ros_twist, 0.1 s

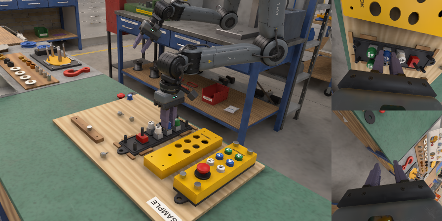R 489 -117 184, 52 15 -84, 77 35 53, 38. L 295 371 71, 0 0 -100, 67 74 0, 20. Base. Camera 239 1216 565, 7 -88 -47, -99 -10 5

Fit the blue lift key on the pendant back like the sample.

right_twist: {linear: {x: 0.000, y: 0.000, z: 0.000}, angular: {x: 0.00, y: 0.00, z: 0.00}}
right_gripper: {position: 0.038}
left_twist: {linear: {x: 0.000, y: 0.000, z: -0.015}, angular: {x: 0.00, y: 0.00, z: 0.00}}
left_gripper: {position: 0.000}
cmd_vel: {linear: {x: 0.000, y: 0.000}, angular: {z: 0.00}}
